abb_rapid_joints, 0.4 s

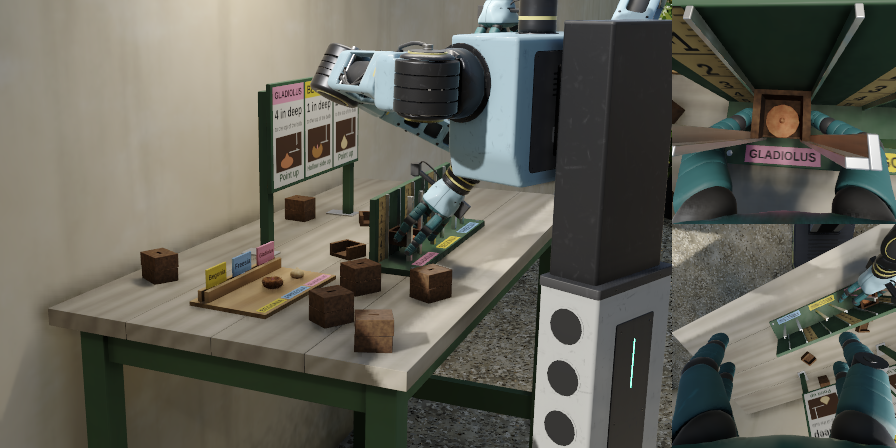R joints -1 130 24 112 -45 92 122, 370 -297 370, 0 0 -100, 0 100 0, 112, tips 19 -66 131, 19 66 131, -19 66 131, -19 -66 131. L joints 92 -10 -118 111 -114 95 61, 329 -13 51, 50 30 -81, 45 -89 -5, 51, tips 17 31 129, 19 -36 131, -19 -74 125, -19 75 125. Torso joints 709. Base. Camera -871 1238 498, 73 -64 -24, -66 -75 0
T_ROB_R: MoveAbsJ [-1.2,130.1,24.0,111.9,-45.0,91.8,122.0], vmax, fine, tool0;
T_ROB_R: g_MoveTo 111.7;
T_ROB_R: Set_thumb [18.6,-65.8,131.2];
T_ROB_R: Set_index [18.6,65.7,131.2];
T_ROB_R: Set_middle [-18.6,65.7,131.2];
T_ROB_R: Set_ring [-18.6,-65.7,131.2];
T_ROB_L: MoveAbsJ [92.1,-9.6,-118.0,110.8,-114.2,95.1,60.8], vmax, fine, tool0;
T_ROB_L: g_MoveTo 51.0;
T_ROB_L: Set_thumb [17.3,31.1,128.6];
T_ROB_L: Set_index [18.6,-36.1,131.2];
T_ROB_L: Set_middle [-18.6,-73.6,124.6];
T_ROB_L: Set_ring [-18.6,74.8,124.6];
Set_torso [708.9];
Set_base [0.0,0.0,0.0];

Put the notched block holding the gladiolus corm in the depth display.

T_ROB_R: MoveAbsJ [-1.5,130.0,23.8,111.8,-45.3,91.5,121.8], vmax, fine, tool0;
T_ROB_L: MoveAbsJ [87.8,-10.5,-121.2,107.5,-118.0,93.6,60.9], vmax, fine, tool0;
T_ROB_L: g_MoveTo 36.4;
T_ROB_L: Set_thumb [17.7,24.1,127.7];
T_ROB_L: Set_index [18.6,-23.7,129.4];
T_ROB_L: Set_middle [-18.6,-74.0,124.4];
T_ROB_L: Set_ring [-18.6,74.9,124.5];
Set_torso [710.3];
